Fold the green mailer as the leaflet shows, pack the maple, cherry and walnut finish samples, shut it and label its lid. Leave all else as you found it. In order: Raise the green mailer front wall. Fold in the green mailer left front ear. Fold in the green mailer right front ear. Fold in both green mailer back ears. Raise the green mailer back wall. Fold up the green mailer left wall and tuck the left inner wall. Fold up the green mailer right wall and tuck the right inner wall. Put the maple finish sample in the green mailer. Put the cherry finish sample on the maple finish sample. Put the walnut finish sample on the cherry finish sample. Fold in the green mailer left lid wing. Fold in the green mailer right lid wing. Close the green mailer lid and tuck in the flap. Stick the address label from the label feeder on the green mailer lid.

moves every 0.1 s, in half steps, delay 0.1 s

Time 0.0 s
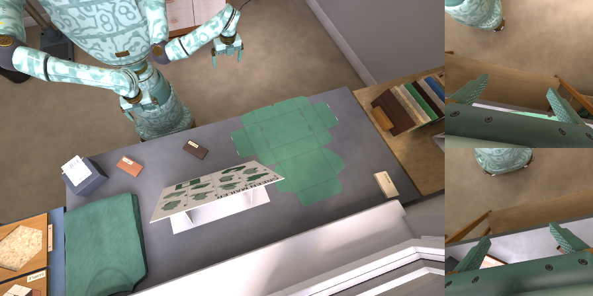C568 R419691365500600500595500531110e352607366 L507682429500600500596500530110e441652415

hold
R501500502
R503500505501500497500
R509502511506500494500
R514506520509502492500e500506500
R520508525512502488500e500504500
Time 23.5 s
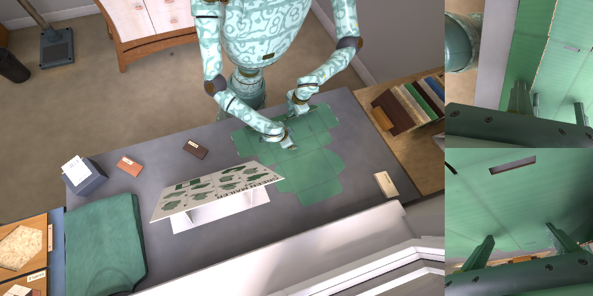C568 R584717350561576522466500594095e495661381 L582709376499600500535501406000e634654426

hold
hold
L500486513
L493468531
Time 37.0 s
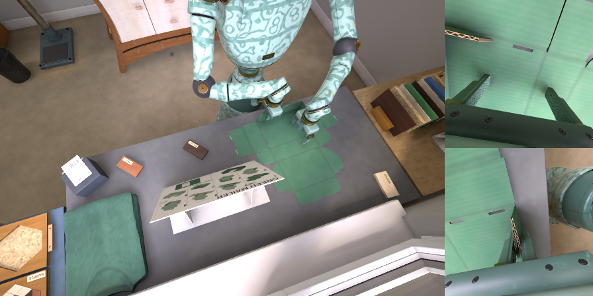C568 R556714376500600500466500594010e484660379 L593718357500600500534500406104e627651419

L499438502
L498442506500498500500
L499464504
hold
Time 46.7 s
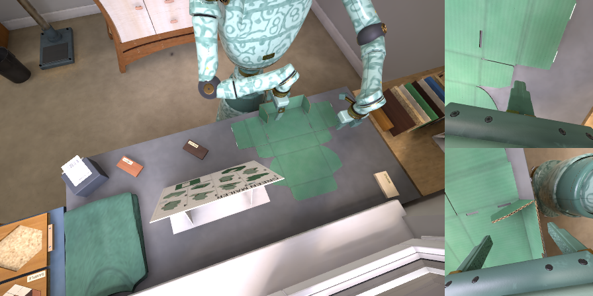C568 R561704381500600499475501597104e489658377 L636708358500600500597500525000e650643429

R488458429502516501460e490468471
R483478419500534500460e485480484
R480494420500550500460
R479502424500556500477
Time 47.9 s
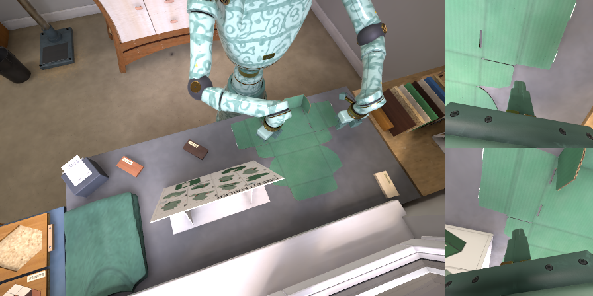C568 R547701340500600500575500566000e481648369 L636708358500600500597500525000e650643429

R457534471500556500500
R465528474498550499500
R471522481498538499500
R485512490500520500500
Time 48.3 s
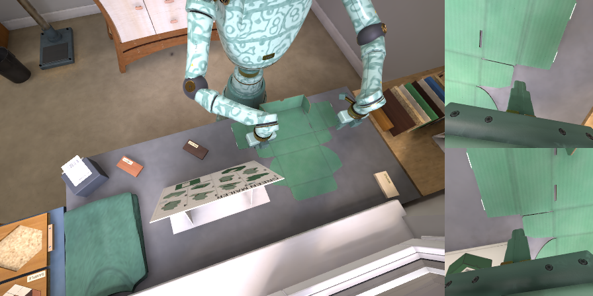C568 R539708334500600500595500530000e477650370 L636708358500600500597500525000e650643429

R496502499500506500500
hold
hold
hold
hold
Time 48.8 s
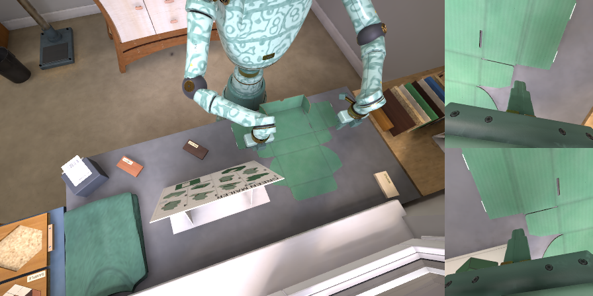C568 R537709333500600500597500525000e476650371 L636708358500600500597500525000e650643429

R501524498 L501524503
R503546497500498500500 L500546504
R503544499 L500544504503498499500
R500532500 L501532503
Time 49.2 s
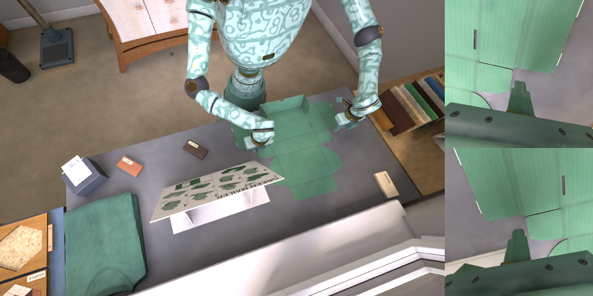C568 R538714332500600500597500526000e478652372 L636713359500600500597500525000e648645429

R500526500 L501526503
R501520503 L501520503
R499512502498500499500 L500512500
L500504500
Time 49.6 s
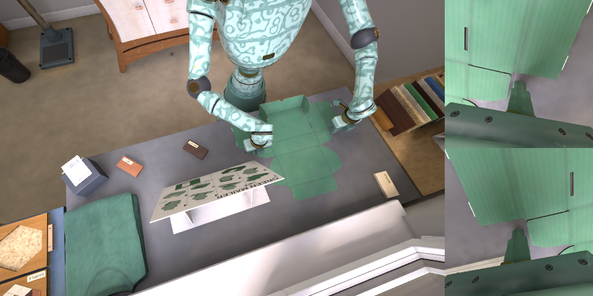C568 R538720332500600500597500526000e479653373 L636719359500600501597500526000e646647428

hold
hold
R506506502 L494504500
R511504504 L488502498
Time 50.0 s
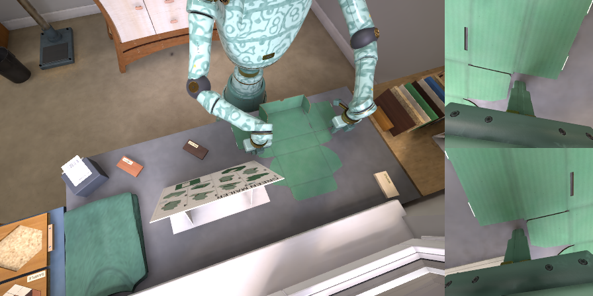C568 R538720332500600499597500526000e479653373 L636719359500600500597499526000e646647428

R517502506 L482502496
R516500504 L482500496
R511500504 L486500497
hold
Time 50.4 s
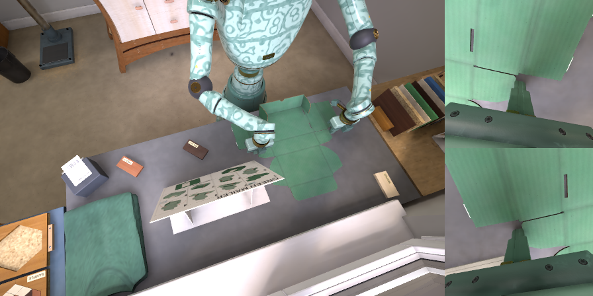C568 R540720333499600500597501526000e481654373 L634719358501600501596499526000e645647428

hold
R508486503 L491486497
R509470503 L491470497
R514462503 L486462497
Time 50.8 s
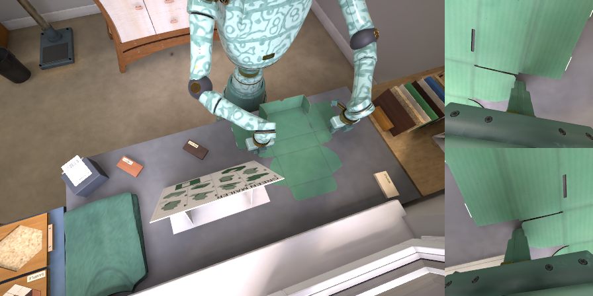C568 R540718333499600499597501526000e481653373 L634717358502600501596498526000e645647427

R517462506 L482464497
R521466508 L477466494
R521470506 L479470494
R504478501 L496478500499500504500
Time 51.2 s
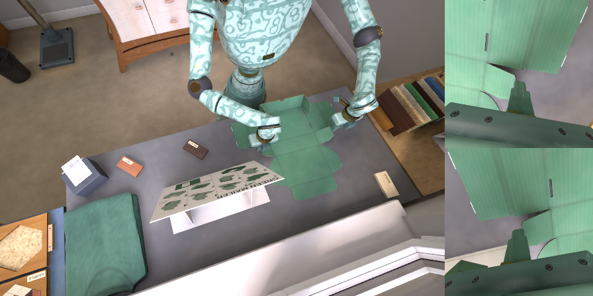C568 R543710334499600499597501526000e481651371 L631710357502600501597498526000e647644427

R484492496 L516492504
R474522495501500498500 L525520507
R478550496 L519548507
R494548498 L504550501
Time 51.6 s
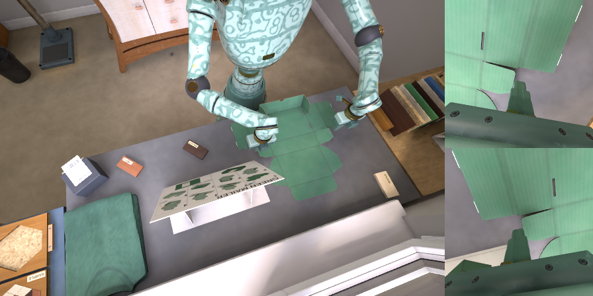C568 R540712333500600500597500526000e479651371 L634712358500600501597500526000e648644428

R510530502 L491530497
R515500506 L486500497
R517474506 L482474497
R527462508 L472462494
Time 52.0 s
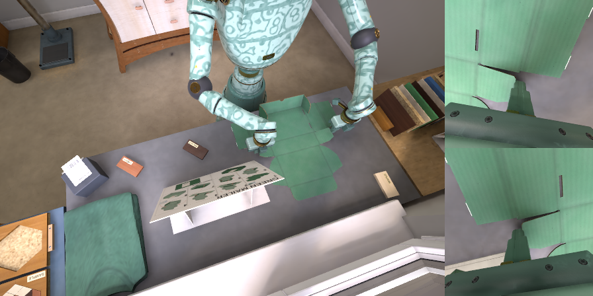C568 R541716333500600500597500526000e481653373 L633716358500600501597499526000e646646428

R534460511501500498520 L465462491499500502520
R544464514 L455466488
R555474518501500496540 L445474488499500504540
R563492521 L439492486499500502540
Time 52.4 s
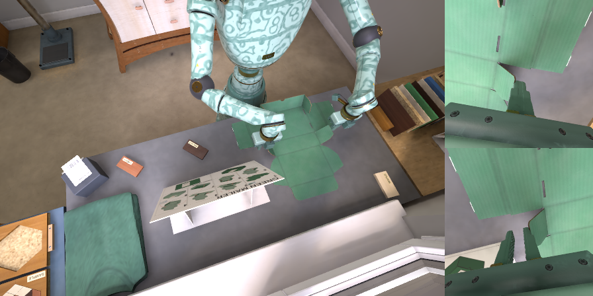C568 R547707335500600500597500526034e483650370 L626707356501600500597499526000e646644426

R557494513500500500511 L446494484500500500540
R548510514 L449510488499500502540
R540526513 L456528492499500502532
R531534509 L468536495
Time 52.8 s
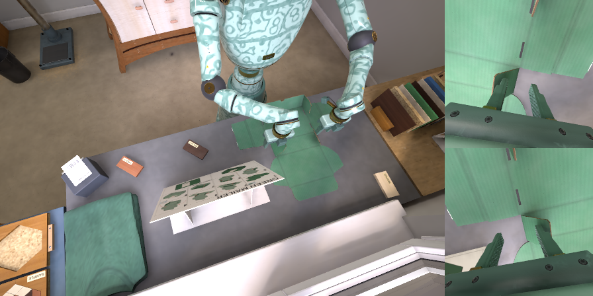C568 R559709338500600500596500526060e493650370 L615708353500600500597500526055e640645421

R521534506 L481534495
R513530505 L488530498
R508524503 L492526499
R502514501498500499500 L496514500
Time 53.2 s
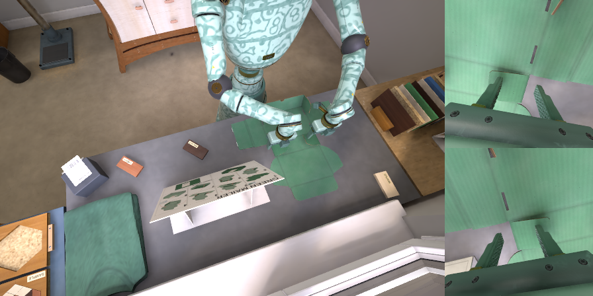C568 R563716339500600500596500526060e499652373 L611716352500600501597500526060e634647420

hold
hold
R504474501 L496476500
R506444502 L492446499
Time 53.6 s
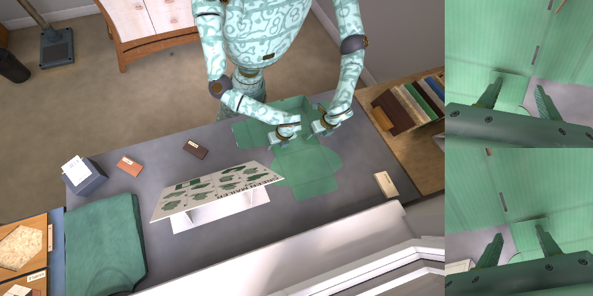C568 R564717339500600500597500526060e500653373 L611717352500600500597500526059e633648420

R501418503 L498420499
R496408500500496500530 L502410505501504498540
R491424497502476501500 L494422521500522500540
R491450495502454501500 L481446540500542500530
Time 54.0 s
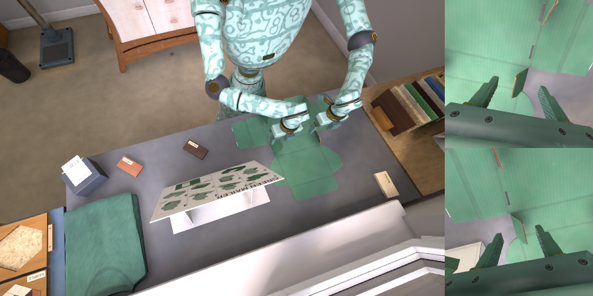C568 R564699339501600499595500530075e497649369 L610699353500600500597500523090e638643419

R491474495499444502500 L470472551503554499500
R493490495499440502500e500500500 L465488555503560499500
R495498496500438500500e503504503 L462496556502562501500
R498500495500438500500 L462498556502560501500
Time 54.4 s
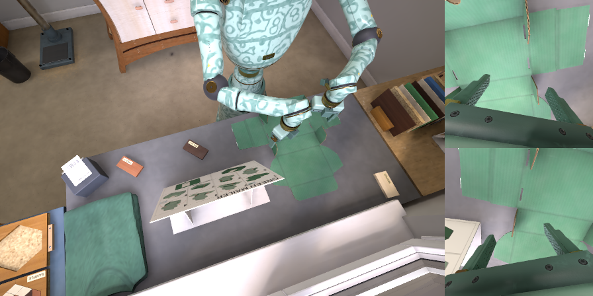C568 R562695338500600500574500568090e496646367 L603694364500600500598500481104e644643423

R496498494500438500500 L462498556502560501500
R496498494500438500500 L460498558502562501500
R496500494500440500500 L462498556500562500500
R497500497497440501500 L462498556500560500500
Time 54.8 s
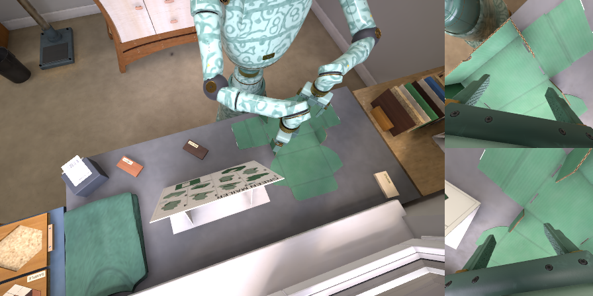C568 R561695337500600500534500594090e496646367 L594693376500600500579500438104e645645426

R497498497497438501500 L462498556502560501500
R495498496500440500500 L463500554503560499500
R496500494500448500500 L464512551500556500500e487524512
R497500497500458500500 L466530545500548500500e483536522
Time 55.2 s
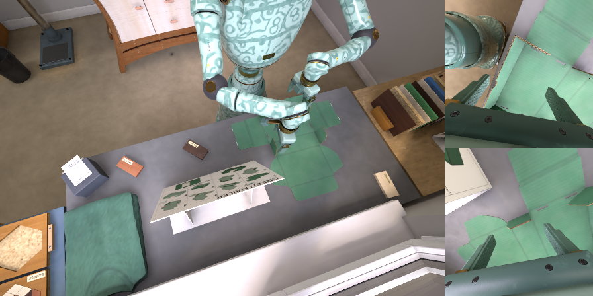C568 R560694336500600500488500599090e495646367 L586694388500600500543500410104e645647428

R498498499500478500500 L481556527500528500500e481542529
R500498500500494500500 L495574509500510500500e480544535
R500500500 L499572502e482538532
L502558501e487526525
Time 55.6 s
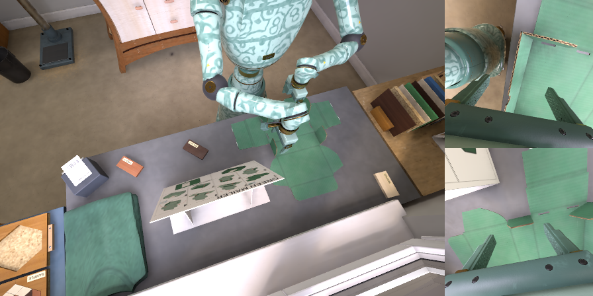C568 R560694335500600500474500596090e495646367 L582707393500600500525500403104e641656434

L502532501500498500500e493514514
hold
L500500500
hold
R499502502 L500500500500500500460
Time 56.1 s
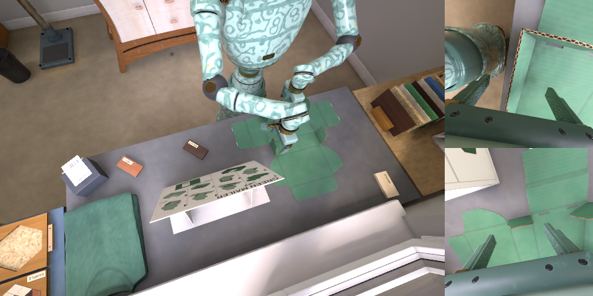C568 R560695335500600500474500597090e495646367 L582713393500600500526500403104e639659437

R499520502 L501500498500500500460
R502538501 L500498494500498500460
R502550501 L501498492498498499460
R501554503 L503498492498500499460
